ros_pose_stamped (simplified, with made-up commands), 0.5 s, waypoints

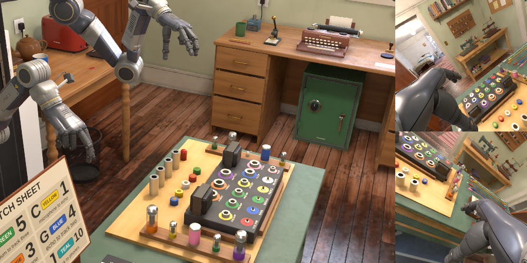R 436 -169 1059, 0 0 -100, 100 0 0, 96, tips 15 -12 123, 23 106 124, 6 106 125, -10 40 66, -22 39 60. L 519 231 1253, 33 -21 -92, -93 11 -36, 96, tips 15 12 123, 23 -106 124, 6 -106 125, -10 -40 67, -21 -39 59. Base. Camera 1295 -1040 1754, -42 78 -46, 86 50 6
right_pose: {position: {x: 0.4360, y: -0.1695, z: 1.0586}, orientation: {x: 0.707, y: 0.707, z: -0.001, w: 0.002}}
right_gripper: {position: 0.0960}
right_thumb: {thumb_x: 0.0150, thumb_y: -0.0123, thumb_z: 0.1230}
right_index: {index_x: 0.0232, index_y: 0.1055, index_z: 0.1243}
right_middle: {middle_x: 0.0061, middle_y: 0.1063, middle_z: 0.1253}
right_ring: {ring_x: -0.0102, ring_y: 0.0401, ring_z: 0.0664}
right_little: {little_x: -0.0216, little_y: 0.0390, little_z: 0.0601}
left_pose: {position: {x: 0.5195, y: 0.2311, z: 1.2527}, orientation: {x: -0.640, y: 0.742, z: -0.190, w: 0.060}}
left_gripper: {position: 0.0960}
left_thumb: {thumb_x: 0.0151, thumb_y: 0.0123, thumb_z: 0.1230}
left_index: {index_x: 0.0232, index_y: -0.1056, index_z: 0.1243}
left_middle: {middle_x: 0.0060, middle_y: -0.1062, middle_z: 0.1253}
left_ring: {ring_x: -0.0101, ring_y: -0.0397, ring_z: 0.0669}
left_little: {little_x: -0.0210, little_y: -0.0391, little_z: 0.0593}
base: {forward: 0.0000, left: 0.0000, turn_left: 0.000}

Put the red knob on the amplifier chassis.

right_pose: {position: {x: 0.4357, y: -0.1693, z: 1.0587}, orientation: {x: 0.707, y: 0.707, z: -0.001, w: 0.001}}
right_thumb: {thumb_x: 0.0149, thumb_y: -0.0120, thumb_z: 0.1231}
right_index: {index_x: 0.0231, index_y: 0.1056, index_z: 0.1243}
right_middle: {middle_x: 0.0059, middle_y: 0.1063, middle_z: 0.1253}
right_ring: {ring_x: -0.0102, ring_y: 0.0403, ring_z: 0.0667}
right_little: {little_x: -0.0214, little_y: 0.0390, little_z: 0.0601}
left_pose: {position: {x: 0.4546, y: 0.2060, z: 1.0832}, orientation: {x: -0.702, y: 0.711, z: -0.039, w: 0.003}}
left_thumb: {thumb_x: 0.0151, thumb_y: 0.0120, thumb_z: 0.1231}
left_index: {index_x: 0.0231, index_y: -0.1057, index_z: 0.1242}
left_ring: {ring_x: -0.0102, ring_y: -0.0397, ring_z: 0.0667}
left_little: {little_x: -0.0207, little_y: -0.0391, little_z: 0.0593}
base: {forward: -0.0002, left: -0.0001, turn_left: 0.000}
